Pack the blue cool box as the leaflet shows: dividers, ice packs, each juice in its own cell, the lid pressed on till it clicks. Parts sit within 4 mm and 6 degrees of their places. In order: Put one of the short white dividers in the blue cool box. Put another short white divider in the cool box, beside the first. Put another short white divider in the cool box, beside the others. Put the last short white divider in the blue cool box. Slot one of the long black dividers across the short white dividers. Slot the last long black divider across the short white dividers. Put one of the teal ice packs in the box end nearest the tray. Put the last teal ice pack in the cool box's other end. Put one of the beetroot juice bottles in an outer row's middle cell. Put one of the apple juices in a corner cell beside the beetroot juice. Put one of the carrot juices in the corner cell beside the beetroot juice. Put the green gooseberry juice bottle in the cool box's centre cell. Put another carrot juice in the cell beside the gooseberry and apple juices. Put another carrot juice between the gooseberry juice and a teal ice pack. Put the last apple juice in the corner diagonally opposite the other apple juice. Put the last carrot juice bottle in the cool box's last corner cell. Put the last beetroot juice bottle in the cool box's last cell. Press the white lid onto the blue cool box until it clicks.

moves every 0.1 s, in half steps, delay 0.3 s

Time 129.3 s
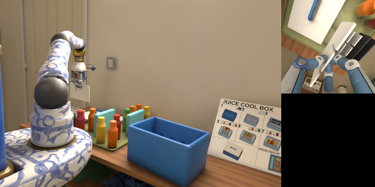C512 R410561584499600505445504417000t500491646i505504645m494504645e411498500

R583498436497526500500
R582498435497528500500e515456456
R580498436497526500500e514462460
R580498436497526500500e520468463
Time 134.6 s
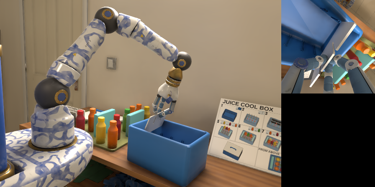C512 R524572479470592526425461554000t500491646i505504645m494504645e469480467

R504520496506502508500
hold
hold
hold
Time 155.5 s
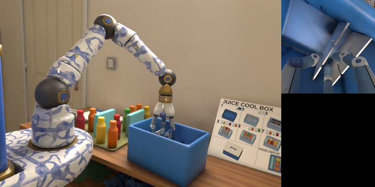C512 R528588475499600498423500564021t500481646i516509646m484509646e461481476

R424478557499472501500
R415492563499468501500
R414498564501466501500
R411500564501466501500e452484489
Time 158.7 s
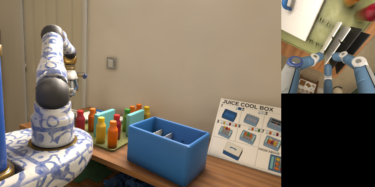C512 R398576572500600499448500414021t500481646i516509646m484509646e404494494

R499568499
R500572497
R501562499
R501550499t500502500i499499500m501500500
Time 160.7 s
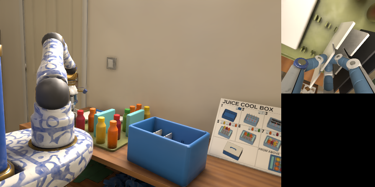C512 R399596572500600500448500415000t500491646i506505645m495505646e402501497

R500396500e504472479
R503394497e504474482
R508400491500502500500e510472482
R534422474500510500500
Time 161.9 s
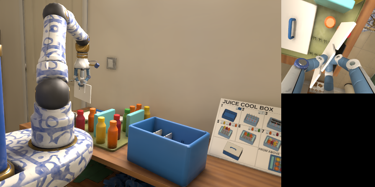C512 R425557552499600501428500431000t500491646i505505645m495505646e415473474

R589498436499526499500
R586498436499524499500
R586498436499524499500
R585500437499524499500
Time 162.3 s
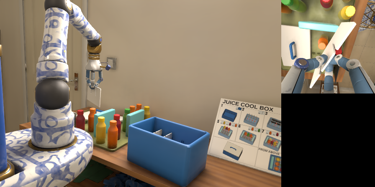C512 R444557538500600501416500446000t500491646i505505645m495505646e421467464

R585500437497524500500e517492477
R587498437497524500500
R586498439499524499500
R586500436499524499500
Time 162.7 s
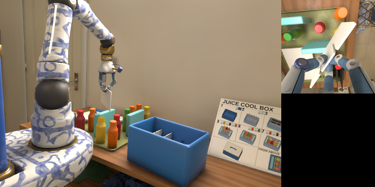C512 R463557524499600500407500463000t500491646i505505645m495505646e427464457

R586498436499524499500
R585498437499524499500
R585500437499524499500
R586500436499524499500e517504511
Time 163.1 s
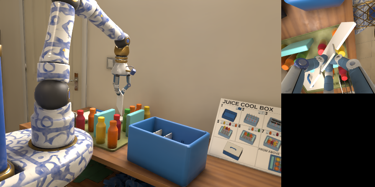C512 R482557509499600500402499481000t500491646i505505645m495505646e432463453

R587498437499524499500e518508518
R586498439500524497500e526510523
R586498436500524497500
R585500435499524499500
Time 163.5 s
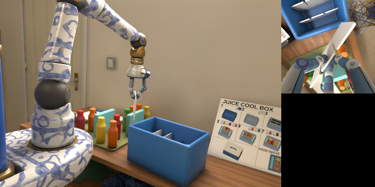C512 R501557495499600500400499499000t500491646i505505645m495505646e437464455

R586500436499526499500
R586500439499524499500
R582498440501522499500e552526524
R566498450501520499500
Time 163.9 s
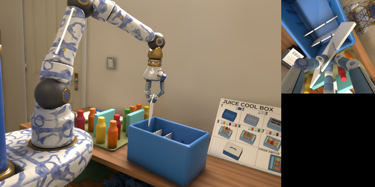C512 R520557481499600500402499519000t500491646i505505645m495505646e446467461

R548500463499514499500
R525500480499508499500
hold
hold
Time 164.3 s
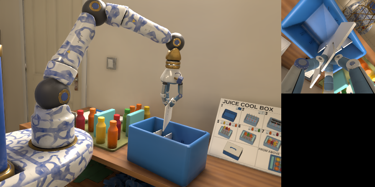C512 R535556470499600500406499533000t500491646i505505645m495505646e456472465

hold
R497516503494500492500
R494534506489504486500
R489536509486512483500
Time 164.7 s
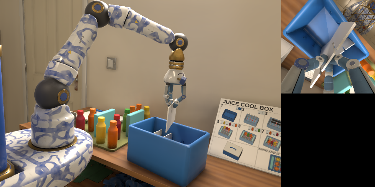C512 R535557469500600500406500534000t500491646i505505645m495505646e457473465

R490532507484518479500
R492530509486522477500
R492530509487524476500e461516545
R492530509487524473500
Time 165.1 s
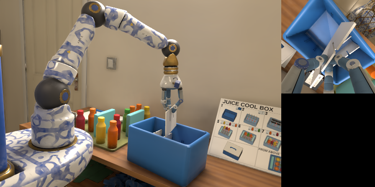C512 R534564470512599489410515541000t500491646i505505645m495505646e451473469

R492532509487520473500
R490536507489514477500
R490540507489510480500
R492538506490508482500
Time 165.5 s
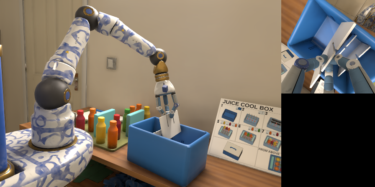C512 R533571471528593476423536553000t500491646i505505645m495505646e442477480

R493532504493504484500
R496520504496502493500
R499506501
hold
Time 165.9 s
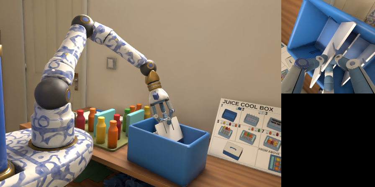C512 R532579472538587468432550554000t500491646i505505645m495505646e436485489

hold
R499504501499500499500
R499510501497500500500
R499510501
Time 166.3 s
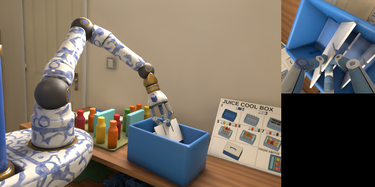C512 R531580473539586467433551554000t500491646i505505645m495505646e436486490

R499508501
R497504503
R496502504501500501500i472482475
R500498500507500507500e513490490
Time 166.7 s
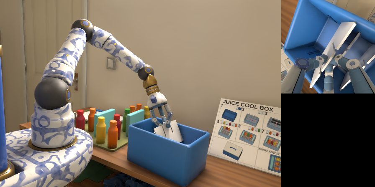C512 R531582473539586466433551554000t500491646i505505644m495505646e436487492

R507494493511500514500e532478473
R517492486517500523500e559466452
R524490479523500528500e575464439
R527492476526500528500
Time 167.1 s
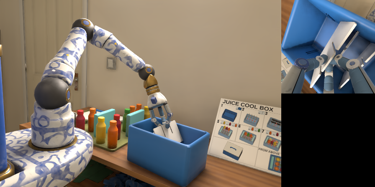C512 R531582473534589470430545556000t500491646i505505645m495505646e439485489

R528496477527500530500m529481472
R530498476526500531500
R530500476523498528500
R517500486516498516500
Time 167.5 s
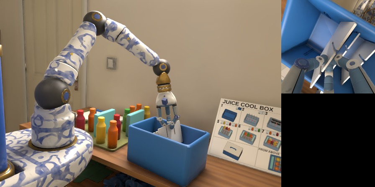C512 R536581469514598487424519562000t500491646i505505645m495505646e456479476

hold
R500498500501502501500
hold
R501500499500500500500
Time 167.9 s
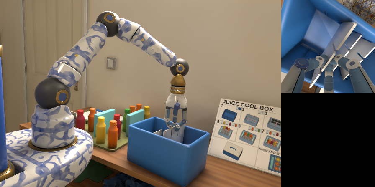C512 R539581466501600498422502562000t500491646i505505645m495505646e466480470

R499502499
R499520499
R500542500
R500554500501500501500e521526515
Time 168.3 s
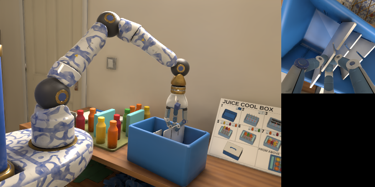C512 R539581466500600498422501563000t500491646i505505645m495505646e467481470

R501556499
R501548499
R500534500500500500500
R500524500
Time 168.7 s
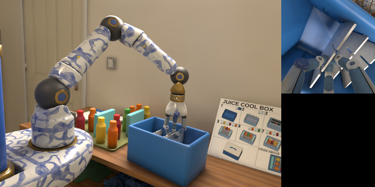C512 R540592466499600499422500563000t500491646i505505645m495505646e471486473

R500516500t500520488i478486483m523485481
Rt500507496i492495495m509494494
Rt500499500i501500500m499500500
R500500500t500499500i501500500m499500500
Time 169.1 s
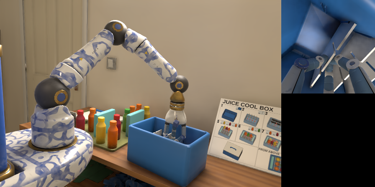C512 R540598466499600499422500562000t500491646i505505645m495505646e474488474

Rt500499500i501501500m499500500
Rt500499499i502501499m499501499
Rt500495499i505502500m494503499
Rt500491500i507502501m490504500
Rt500494501i507502502
Rm495501501
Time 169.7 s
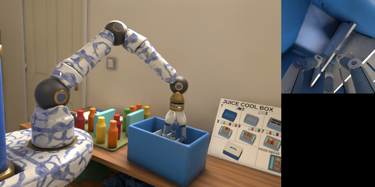C512 R540598466499600499422500562008t500487646i509508645m492507646e474488474

hold
Ri502500500
hold
R500498500i501500500
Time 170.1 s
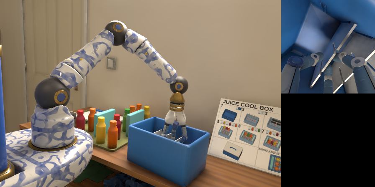C512 R540598466499600499422500563021t500481647i515509647m483510647e474488474

hold
hold
hold
R500480500
R500456500
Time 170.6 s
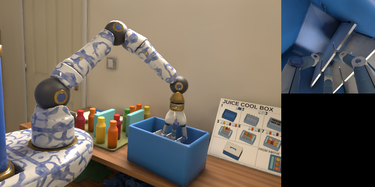C512 R540598466499600499422500563022t500481647i516509646m483510647e474488474

R499430499
R494416503e467468487
R475426517501506501500e456468496
R452448534500514503500
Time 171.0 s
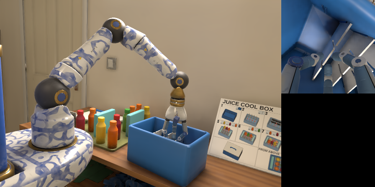C512 R540589466500600499422500563022t500481647i516509646m483510647e470484471

R432472548499520501500
R420490555500522500500
R414498558500524500500
R414500558500524503500e434484507
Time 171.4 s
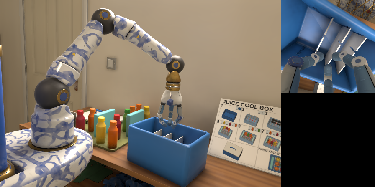C512 R530577473500600499428500570022t500481647i516509646m483510647e458477471

R414500558500524503500e436488507
R413500560500524503500e438488500
R414498558500526500500e441490497
R414498558500526500500e442492496
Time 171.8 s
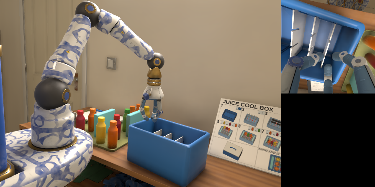C512 R511577486500600499442500582022t500481647i516509646m483510647e443472472

R413500560500524503500e446494497
R414500558500524503500e448498499
R414498558501524501500e448500499
R414498558501524501500e449504500
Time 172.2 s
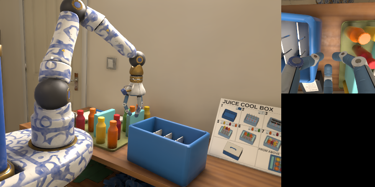C512 R492577499500600499459501591022t500481647i516509646m483510647e429470471

R414500558501524501500e449508503
R414500558501524501500e451510504
R414500558501524501500e452512506
R414500558501524501500e451516507
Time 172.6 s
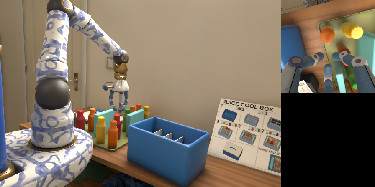C512 R473576512500600499477501597022t500481647i516509646m483510647e417471471

R414498558500524503500e452520509
R414498558501524501500e452522509
R415500557501524501500e452526511
R414500558501524501500e453528513
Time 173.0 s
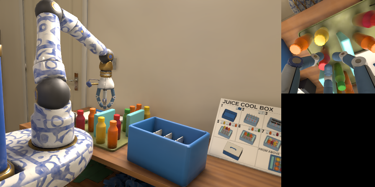C512 R453576525500600499496501600022t500481647i516509646m483510647e405475473

R414500558501524501500e456530513
R415500557501524501500e459532513
R415500557501524501500e462536516
R414498558501524501500e465538519
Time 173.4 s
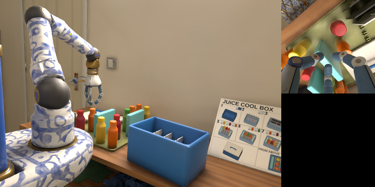C512 R434576539500600499515501599022t500481647i516509646m483510647e394481475

R414498558501524501500e469540520
R414500558501524501500e473542521
R415500557501524501500e477544526
R420500555501522501500e483544526
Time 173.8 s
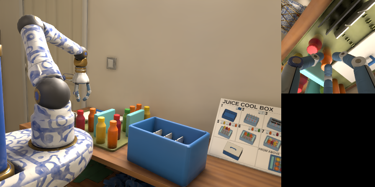C512 R415576552501600499534501594022t500481647i516509646m483510647e386490479

R434500547501518501500e490538524
R453500533503514503500e494528520
R477500517503508503500e500512508
hold
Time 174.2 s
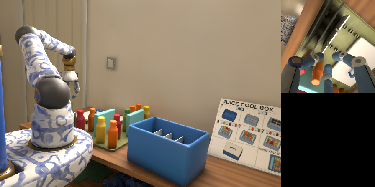C512 R398576564501600499549500587022t500481647i516509646m483510647e382500485

hold
hold
hold
hold
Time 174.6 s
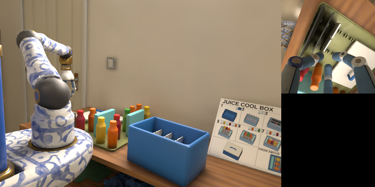C512 R395576566500600500552500585022t500481647i516509646m483510647e382502486

R501498501
hold
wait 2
R477498511
R456500524
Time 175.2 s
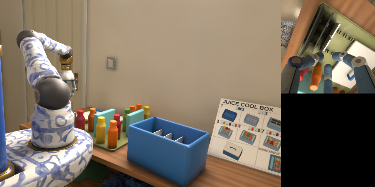C512 R395576566500600500552500585022t500481647i516509646m483510647e382502486

R451502527
R456500521
R475498511
hold
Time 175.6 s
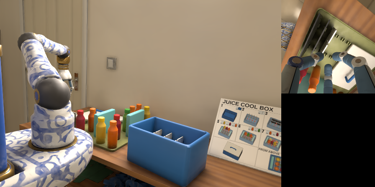C512 R387576570500600500552500585022t500481647i516509646m483510647e382506489

hold
hold
R513500496
R524500490
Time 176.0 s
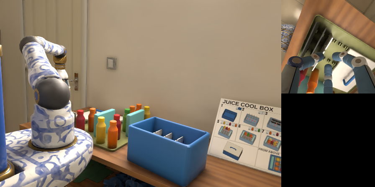C512 R384576572500600500552500585022t500481647i516509646m483510647e382507490

R517498491
hold
R500500500
hold
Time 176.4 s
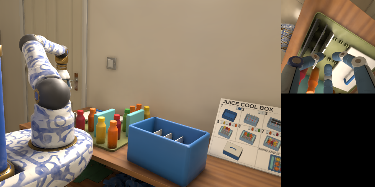C512 R387576570500600500552500585022t500481647i516509646m483510647e382505489

R500504500
R497524503
R494548503e487526507
R493564504
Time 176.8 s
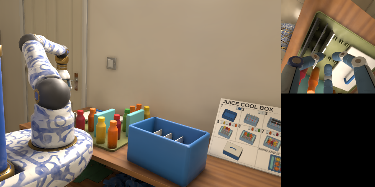C512 R387576570500600500552500585022t500481647i516509646m483510647e382506489

R490570504
R494562503
R497550503t500501500
R499542501t500504498i495498498m505497498
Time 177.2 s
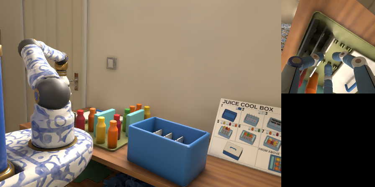C512 R385590571500600500552500585022t500481647i516509646m483510647e380512491

R500536500t500502500i498499500m502499500
R500520497t500504500i497498500m504498500
R499506496t500503501i498498501m503498501
Rt500504500i497498500m504498500
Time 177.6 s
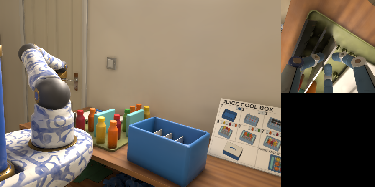C512 R385600572500600500552500585016t500484646i514508646m486508646e379517493

Rt500505500i496498500m504497500
Rt500505500i496498500m505497500
Rt500499500i496498500
Rt500499500i501500500m505496500
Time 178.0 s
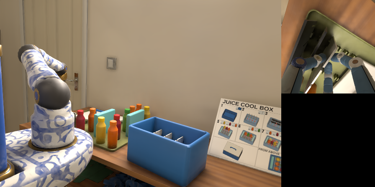C512 R385600571500600500552500585009t500488647i511506646m489506647e379517492

Rt500504499i498498499m503497498
R500496500t500515493i485491490m515491489
R500478500t500524486i474485480m525485478
R500454500t500528481i470482473m530481471e500486494
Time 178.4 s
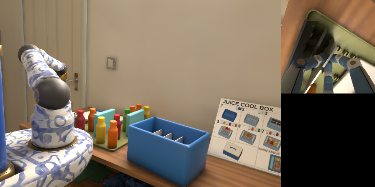C512 R385600571500600500552500585005t500487647i510506647m493505648e379517492

R501430499m528481473
R500412500t500526482m529482473
R501400499
R501394499
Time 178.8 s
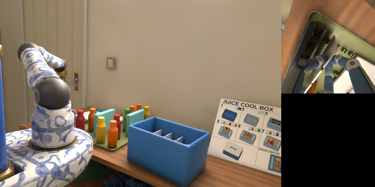C512 R385591571500600500552500585000t500491646i506505645m495505645e379513491

R503394497499502499500e520470497
R513400490499504499500e517470494
R541426473499510501500e510456476
R569456453499518501500e503448460
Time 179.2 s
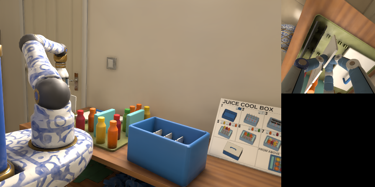C512 R385568571500600501553499585000t500491646i506505645m495505645e383504489

R583480442499522499500e500448455
R589494439499522499500e501454456
R590498437499522499500e506460460
R590500437499522499500e510464465
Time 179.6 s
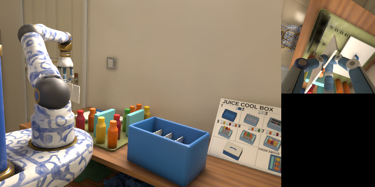C512 R398557562500600501562500578000t500491646i506505645m495505645e384493481

R590500437499524499500e513466470
R590500437499524499500e514470474
R590500437499522499500e517474477
R590500437497522497500e518478482
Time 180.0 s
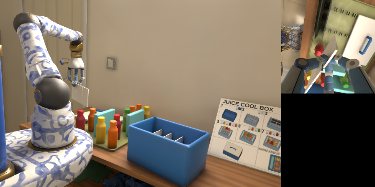C512 R418557548499600501575500566000t500491646i506505645m495505645e387484473

R590500437497524497500e521480487
R592498439499524499500e523480489
R592498436499522499500e524482493
R592500436499522499500e525486497
